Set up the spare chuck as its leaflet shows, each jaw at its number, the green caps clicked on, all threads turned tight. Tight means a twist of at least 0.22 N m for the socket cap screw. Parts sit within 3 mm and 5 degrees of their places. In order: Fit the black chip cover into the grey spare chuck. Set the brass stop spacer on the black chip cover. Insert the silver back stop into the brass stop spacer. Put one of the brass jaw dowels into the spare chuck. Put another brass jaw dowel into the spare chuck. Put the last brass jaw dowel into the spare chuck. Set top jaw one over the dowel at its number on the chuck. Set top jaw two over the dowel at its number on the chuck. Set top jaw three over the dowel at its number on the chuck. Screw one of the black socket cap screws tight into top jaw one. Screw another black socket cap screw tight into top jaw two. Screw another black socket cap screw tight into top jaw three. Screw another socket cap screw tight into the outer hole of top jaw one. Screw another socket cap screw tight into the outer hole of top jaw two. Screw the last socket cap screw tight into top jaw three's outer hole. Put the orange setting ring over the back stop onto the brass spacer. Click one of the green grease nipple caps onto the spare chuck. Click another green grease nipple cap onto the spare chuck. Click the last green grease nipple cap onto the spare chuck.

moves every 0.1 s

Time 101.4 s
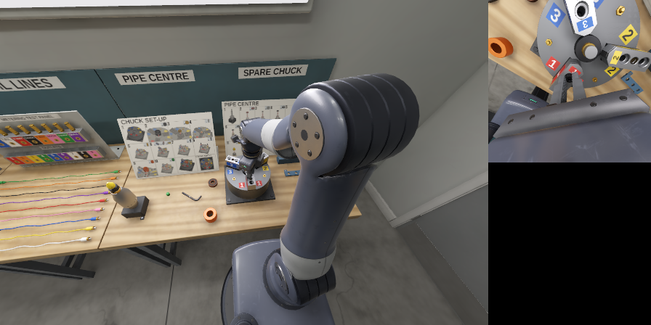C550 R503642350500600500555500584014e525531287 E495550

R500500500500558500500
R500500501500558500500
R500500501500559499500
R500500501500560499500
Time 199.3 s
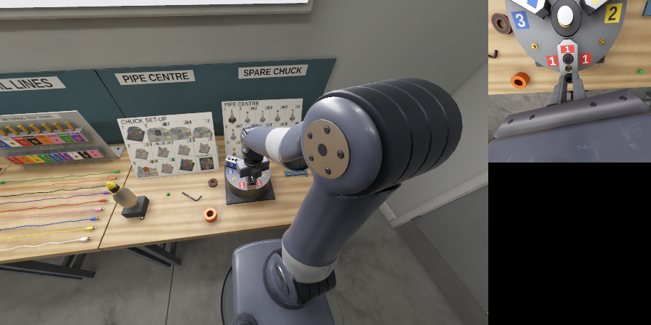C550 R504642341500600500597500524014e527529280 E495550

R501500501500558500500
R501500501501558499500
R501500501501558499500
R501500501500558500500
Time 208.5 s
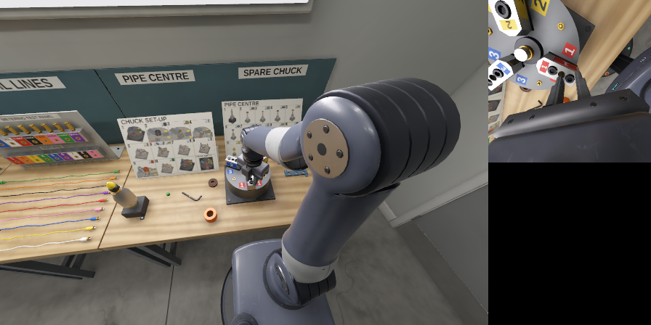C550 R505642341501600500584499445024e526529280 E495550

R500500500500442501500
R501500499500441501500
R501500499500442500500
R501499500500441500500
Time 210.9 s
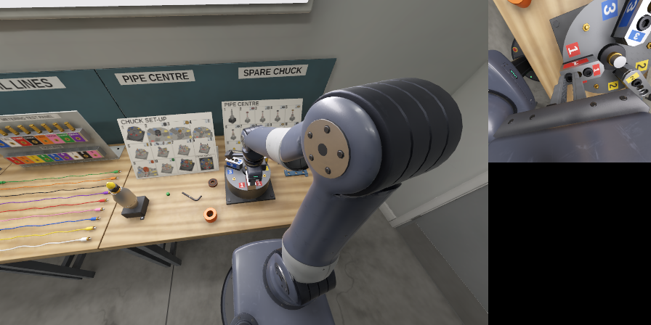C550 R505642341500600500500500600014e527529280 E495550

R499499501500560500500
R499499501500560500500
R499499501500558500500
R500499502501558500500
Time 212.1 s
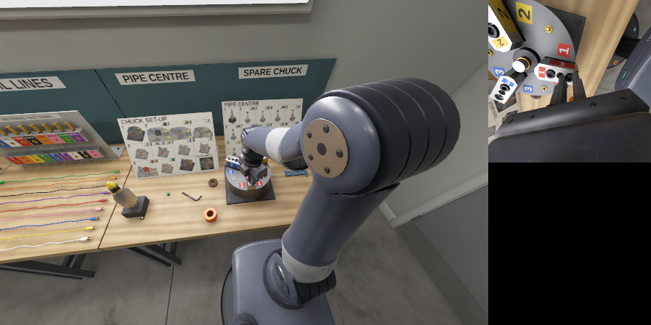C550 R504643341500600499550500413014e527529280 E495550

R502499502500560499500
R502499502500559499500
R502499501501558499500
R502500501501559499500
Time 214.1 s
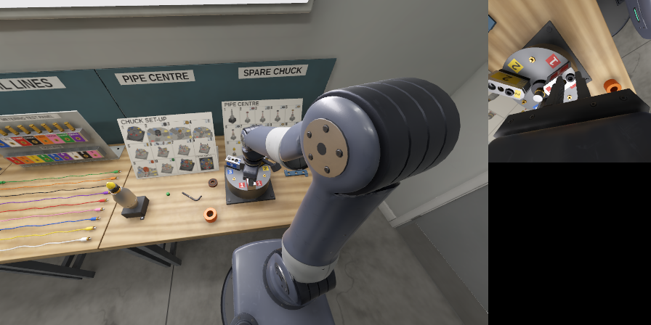C550 R504642341500600500487500401024e526529280 E495550

R501499500500445500500
R501500499500445501500
R501500499500445501500
R501500500500445500500
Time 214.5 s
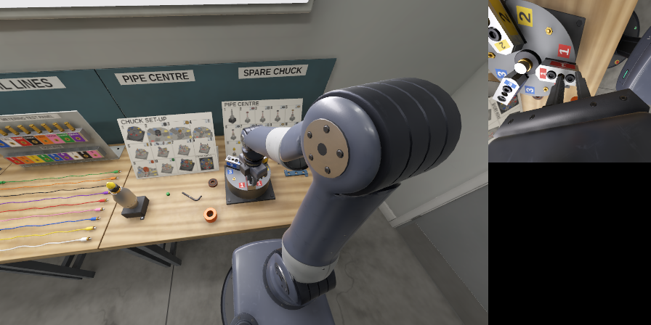C550 R505642341500600500565500424024e527529280 E495550

R501499500500445500500
R500499500500444500500
R500500500500445501500
R500500500500443501500
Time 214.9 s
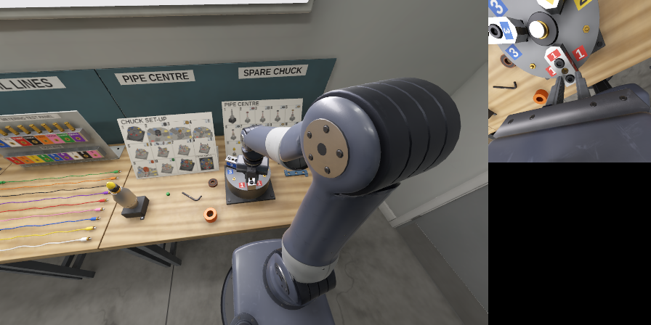C550 R504642341500600500600500496024e527529280 E495550

R501500499500443500500
R501499499500444500500
R501500500500445500500
R501500500500445500500
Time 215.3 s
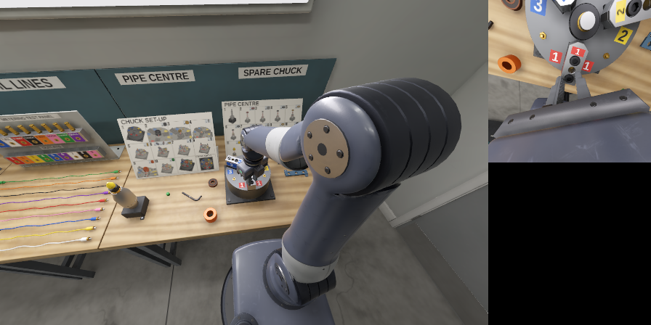C550 R505642341500600500569500573024e527529280 E495550

R500500500500444500500
R500500500500445500500
R501500500500448500476
R501500500500467500500
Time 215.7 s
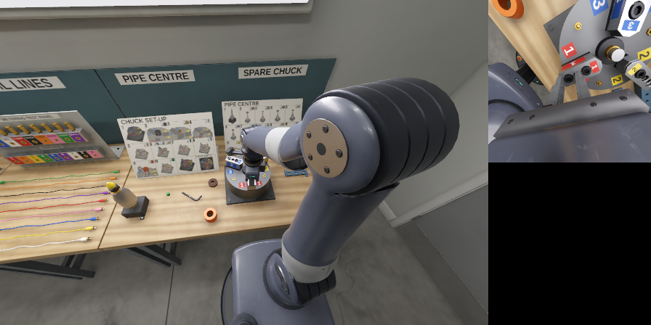C550 R504642341500600500499500600019e526529280 E495550

hold
hold
hold
hold
R501499501500504500500
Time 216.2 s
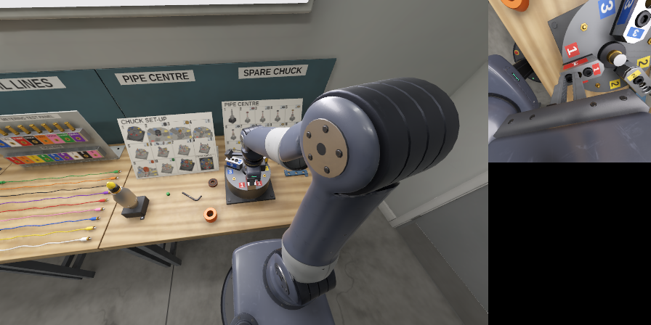C550 R504642341501600500495500600014e526529280 E495550

R501499501500523500500
R501499501501545500500
R501499501501556500500
R501499501500558500500
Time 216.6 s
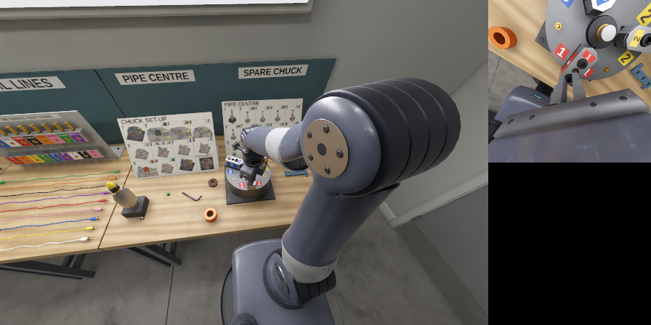C550 R504643341500600500556500583014e527529280 E495550

R501499501500556500500
R501499501500556500500
R501499501501557499500
R501499501501558499500
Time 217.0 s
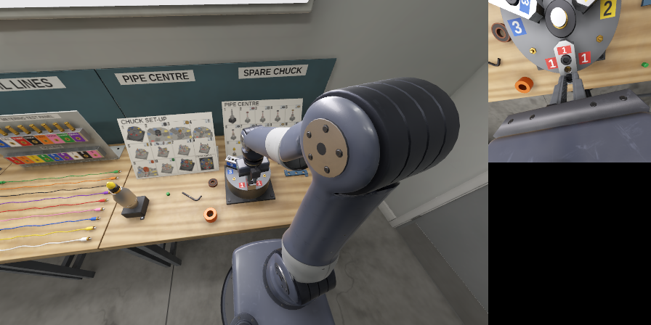C550 R505643341500600500599500514014e526529280 E495550

R501499501500557500500
R501499501500556500500
R501499501501556500500
R501499501501557499500
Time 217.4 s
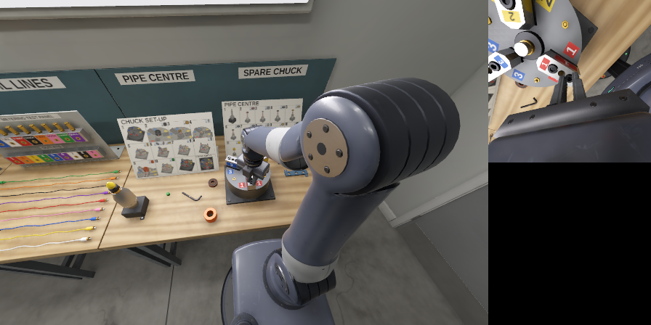C550 R505643341500600499583500445014e527529280 E495550

R501499501500558499500
R501499501500557500500
R501499501501556500500
R501499501501556499500
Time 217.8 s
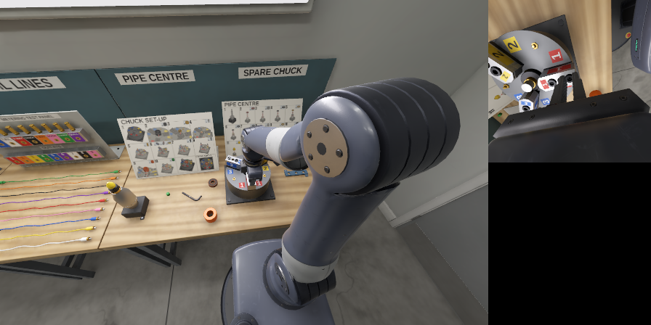C550 R505643341500600500504500400014e527529280 E495550

R501499501500556499500
R501499501500557500500
R501499501501557500500
R500499501501553499500
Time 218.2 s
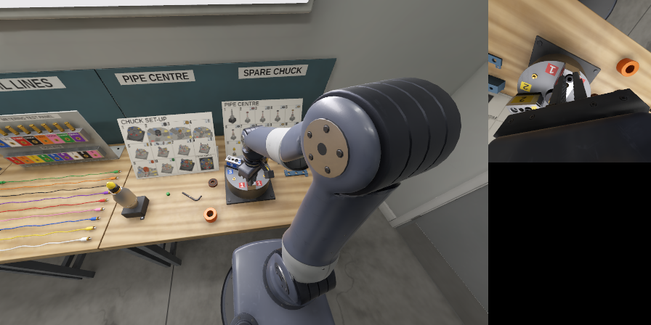C550 R505643341500600500429500430016e527529280 E495550

R500500502500535499500
R501500501500513500500
hold
hold
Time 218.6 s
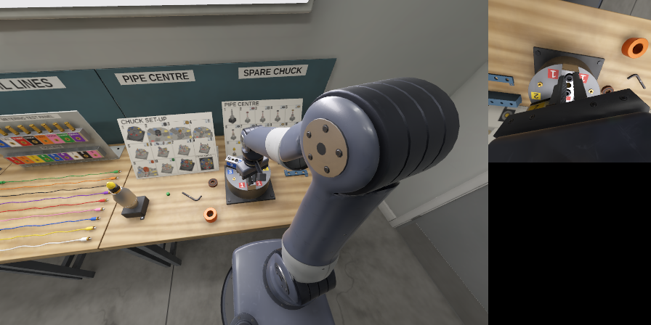C550 R504643341500600500416500446015e526529280 E495550

R501500501500500500510
R501500501500500500509
hold
hold
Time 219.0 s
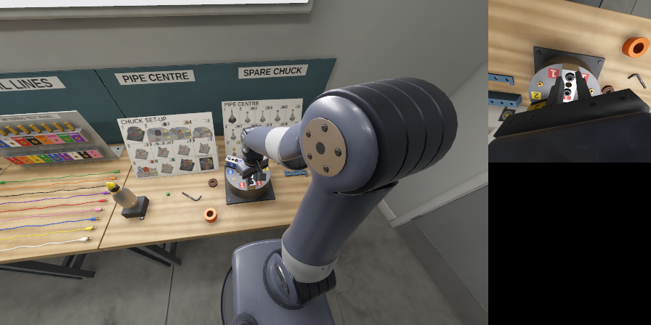C550 R504643341500600500416500446024e526529280 E495550

R503495500
R506488503
R516486511500494500504
R530490523500484500500
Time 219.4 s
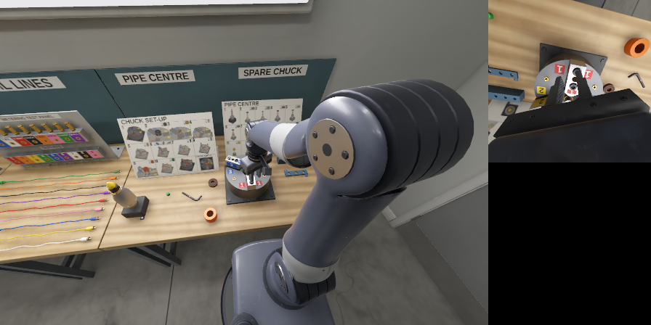C550 R509638345500600500420500440028e528529279 E495550

R543495533500476500500
R551500538500472500500
R554504541500469500500
R554508540500469500500
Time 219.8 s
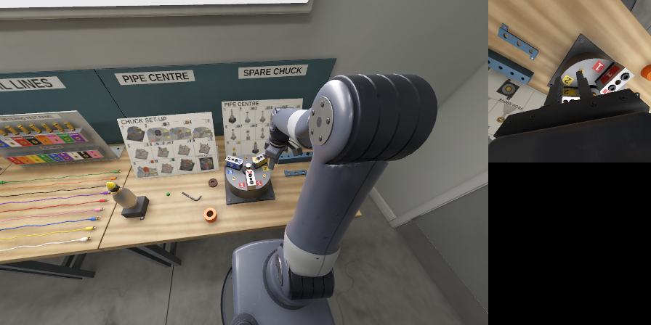C550 R531639361500600499452499412028e531531290 E495550

R555511541501468500500
R554513540501469500500
R554515540501469500500
R554517541501468500500
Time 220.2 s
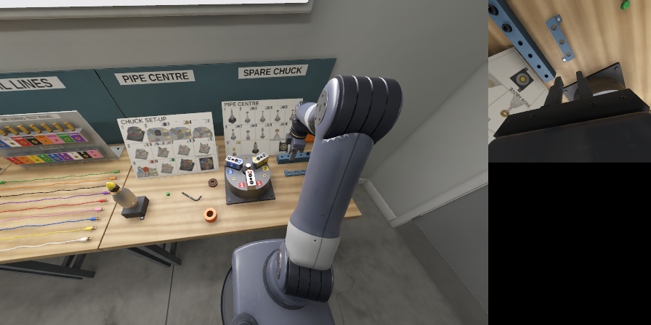C550 R554645379499600500497500400028e540539307 E495550

R552519540501469499500
R551522539501469499500
R549526538500469499500
R545529535501470500500
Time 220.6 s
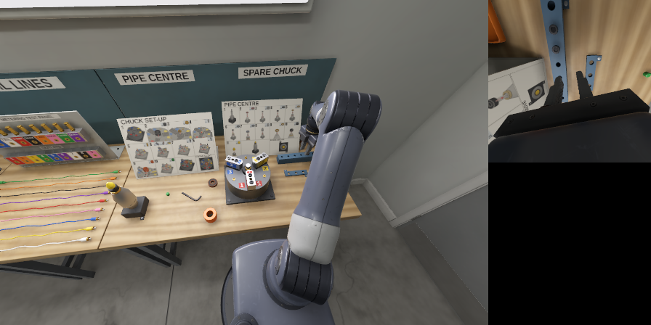C550 R576655395500600499541499409028e551553323 E495550

R535530526501476500500
R520528515501484500500
R507519506501492499500
R501510502
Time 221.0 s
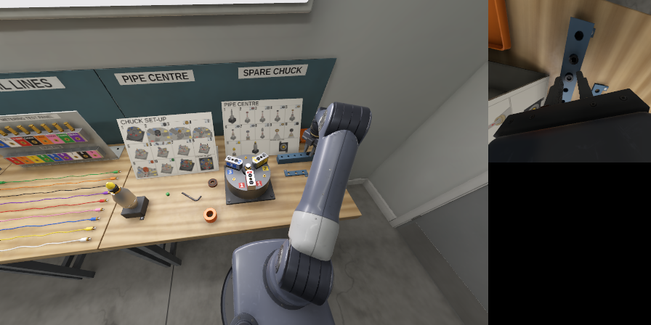C550 R584665401500600500559500419028e558565332 E495550

R499503500500499500472
R499501499500500500500
hold
hold
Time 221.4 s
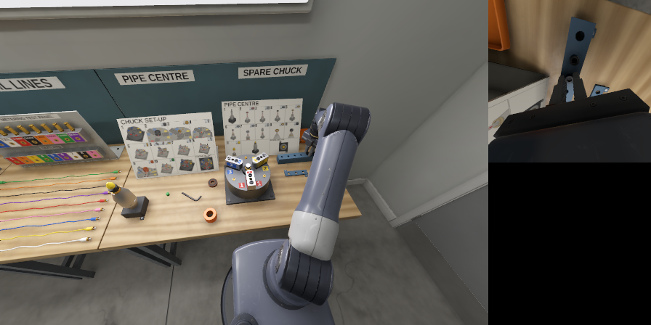C550 R584666401500600500559500420015e558565332 E495550

hold
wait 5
R499498498
hold
hold
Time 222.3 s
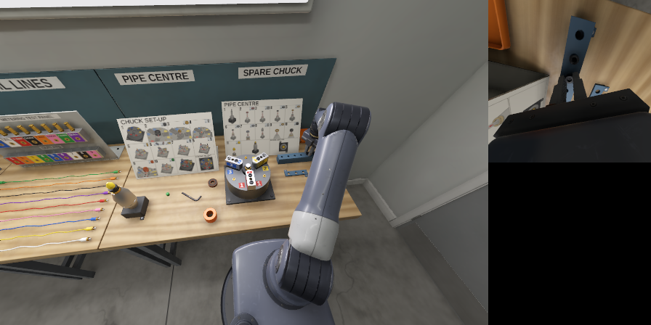C550 R584666401500600500559500420015e558565332 E495550

hold
R500490499
R500479499500498500500
R498470498500492500500
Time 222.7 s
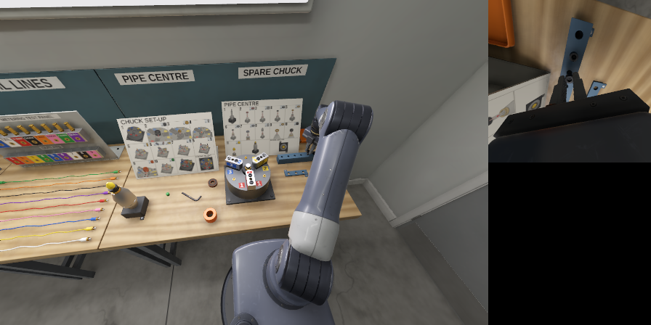C550 R584660401500600500561500421015e557563331 E495550

R495467497500483500500
R487470494500467500500
R479476490500454500500
R474479488500448500500
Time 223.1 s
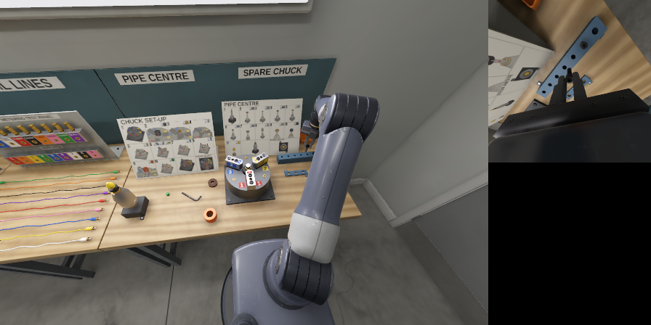C550 R577648398500600500593500464015e553556326 E495550

R472482488500447501500
R472485488500448501500
R471486487500447500500
R470486487500447500500
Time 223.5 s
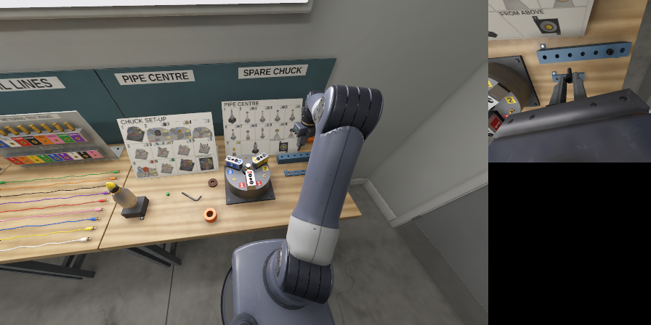C550 R564642393500600500591500542015e547548319 E495550

R470486488500447500500
R471487488500448501500
R469488488500447501500
R469489488500447500500
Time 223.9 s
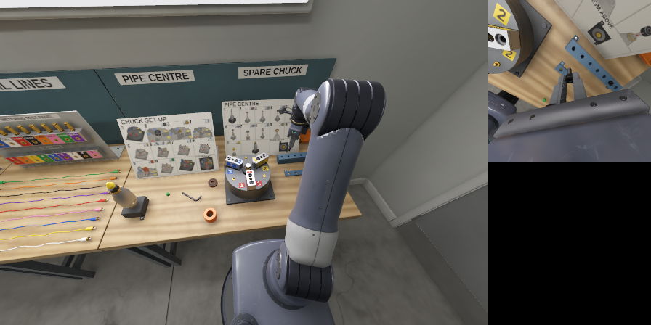C550 R551637388500600500534500594015e540543313 E495550

R469489488500446500500
R470489488500447500500
R469489488500447501500
R469490488500447501500
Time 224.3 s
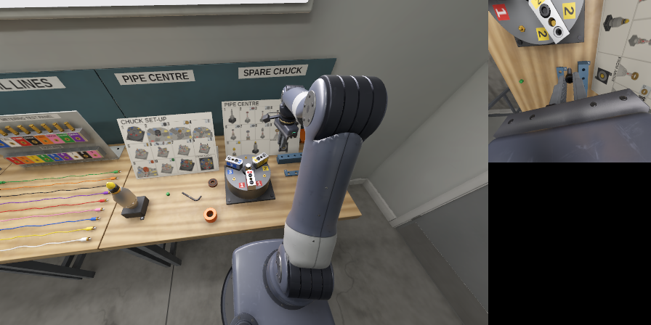C550 R538632384500600500457500590015e535539307 E495550

R469491489500447500500
R469493489500447500500
R469494489500449501500
R474498490500455501500
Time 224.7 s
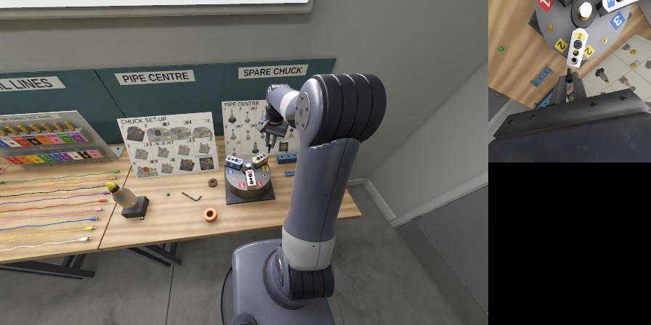C550 R524630379500600500406500535015e530536302 E495550

R481502493500465500500
R490503496500480500500
hold
hold
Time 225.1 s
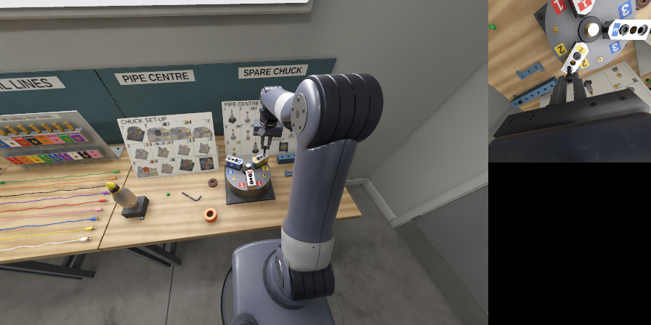C550 R520631378500600500401500510015e528536301 E495550

hold
hold
hold
R501500500
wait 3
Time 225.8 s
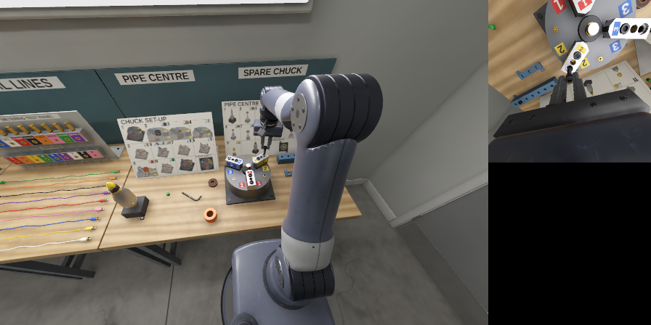C550 R520631378500600500401500511015e528536301 E495550

R501502500
R501504500
R501505500
R501504499
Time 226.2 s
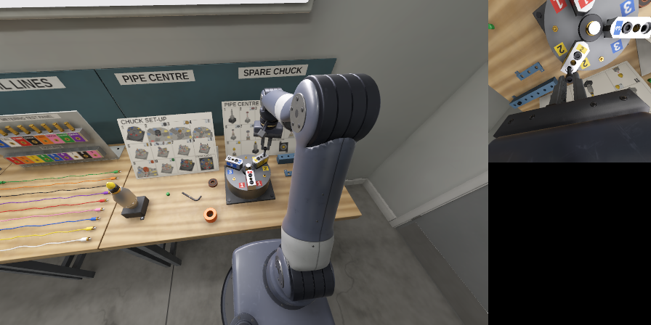C550 R521633378500600500401500511015e528536302 E495550

R501505499
R501509499
R501517499
R500522499
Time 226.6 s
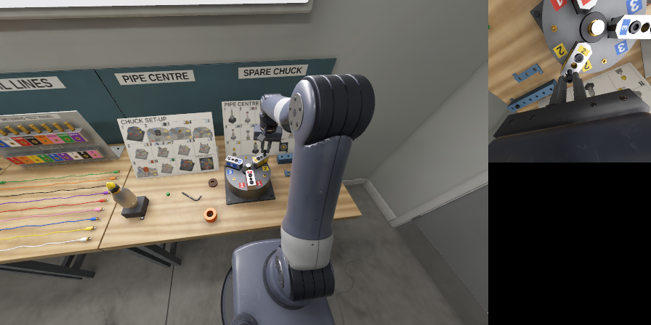C550 R521639378500600500401500511015e528537304 E495550

R500516500
R500508500
R501503499
hold
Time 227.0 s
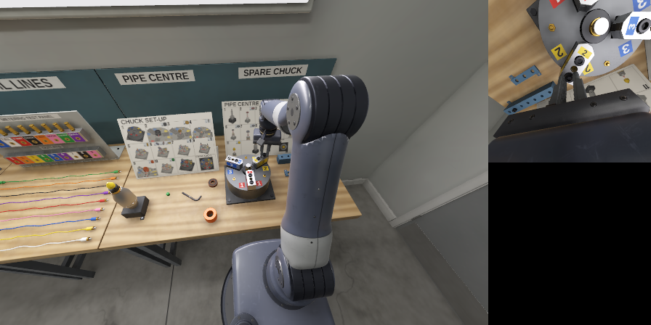C550 R521642378500600500401500511015e528539306 E495550

hold
R501500499500525500500
R501501499500550500500
R501501499500559500500
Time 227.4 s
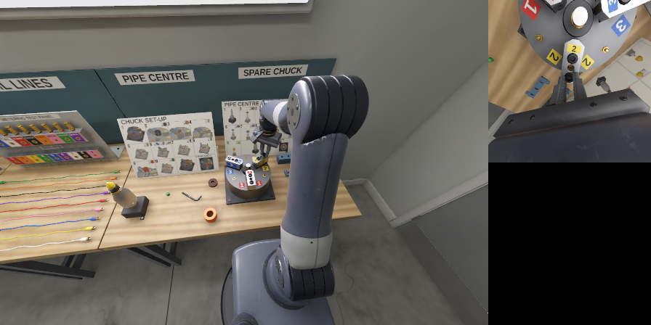C550 R521642378500600500417500556015e528539306 E495550

R500501499500559500500
R500501500500559500500
R500501500500560500500
R500500500500560500500
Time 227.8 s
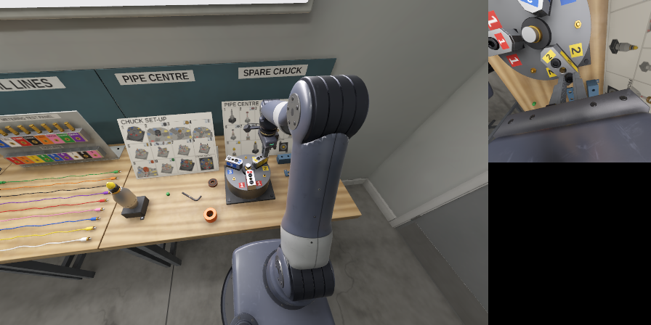C550 R521642378500600500490500600015e528539307 E495550

R499500501500560500500
R499500501500560500500
R499500502500560500500
R500500502501561500500
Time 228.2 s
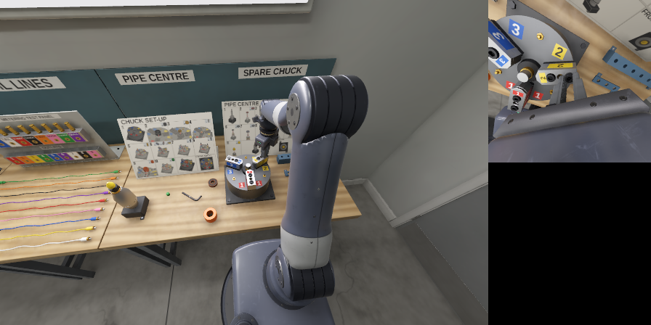C550 R521642378500600499563500577015e528539307 E495550

R500500502501561500500
R500500503501559500500
R500500503501560499500
R501500503501559499500
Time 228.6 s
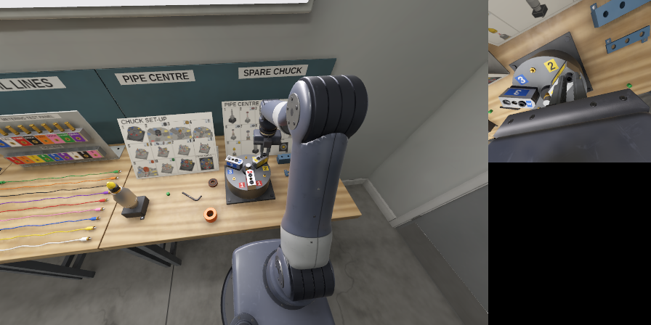C550 R520642378500600499599500486015e528539307 E495550

R501500503501560499500
R502500503501560499500
R502500503501561499500
R502500502501560499500
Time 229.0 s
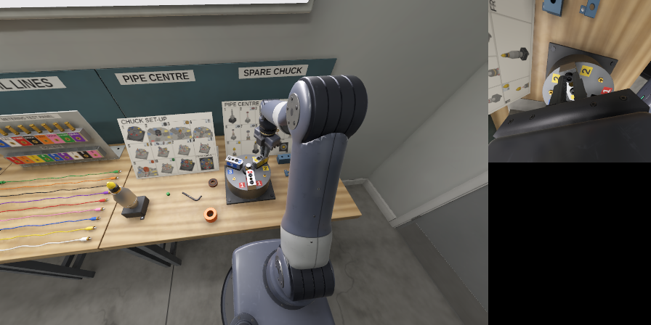C550 R520642378499600499552499414015e528539307 E495550

R502500502501560499500
R503500502501561499500
R503500501501560499500
R503500501500559499500
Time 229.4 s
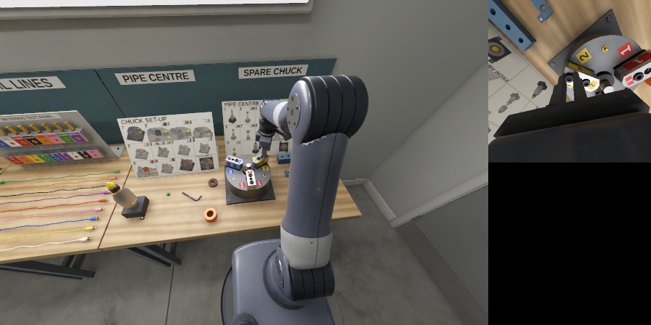C550 R520642378499600500465499406015e528539307 E495550

R503500501500560499500
R503500500500560499500
R503500500500556499500
R502500500500535499500
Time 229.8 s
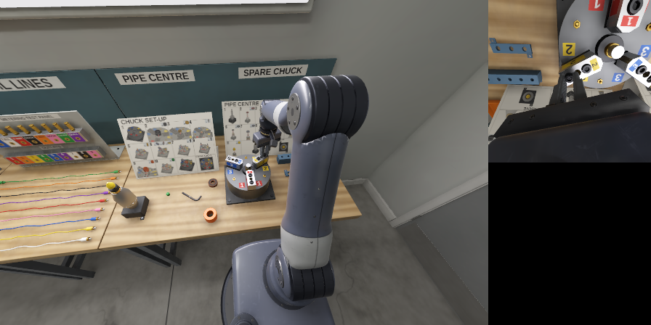C550 R520642378499600500407499463015e528539307 E495550

R502500500500512499500
R502500499500502499500
hold
hold
R502500499500499499510
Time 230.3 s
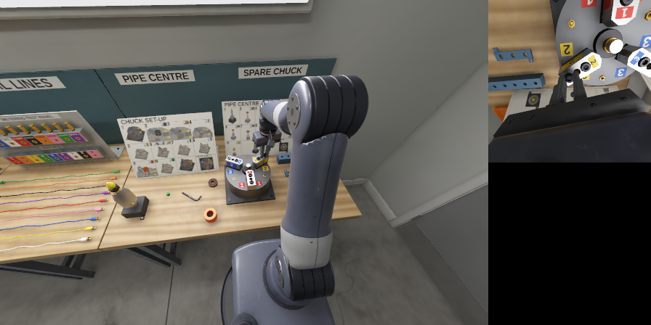C550 R520642378499600500405499468015e528539307 E495550

R502500499500499499509
hold
R500500500500500500500
R500500500500496500500
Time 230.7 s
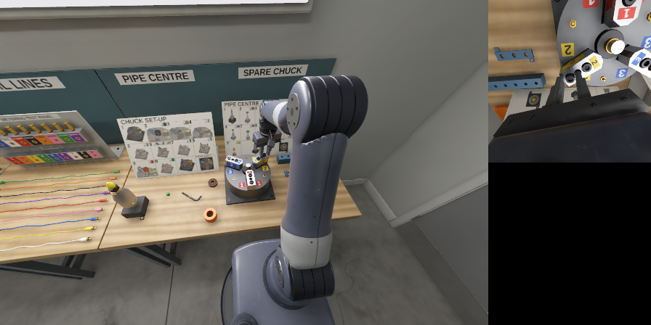C550 R521643378500600500405500468024e528539307 E495550

R501499499500477500500
R501498499500456500500
R500498499500445501500
R500499499500443501500
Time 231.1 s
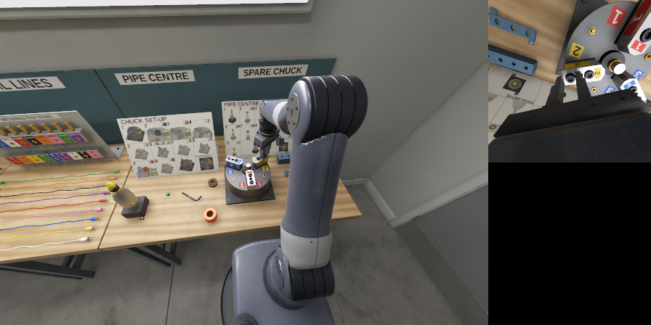C550 R521642378500600500436500423024e528539307 E495550

R501499499500443500500
R501499500500444500500
R500499500500443501500
R500500499500444501500
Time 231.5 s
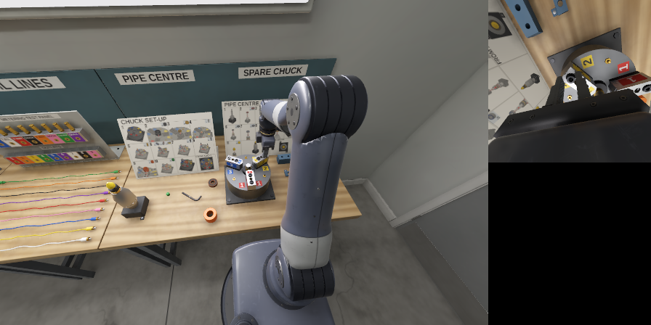C550 R521642378500600500515500401024e528539307 E495550

R501499499500444500500
R501499499500443500500
R500499499500443501500
R500500499500444501500
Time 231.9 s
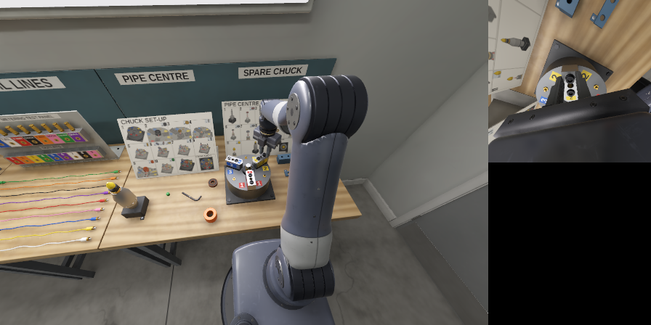C550 R521642378500600500584500446024e528539307 E495550

R501500499500444500500
R501500499500443500500
R500499500500444500500
R500499500500444501500
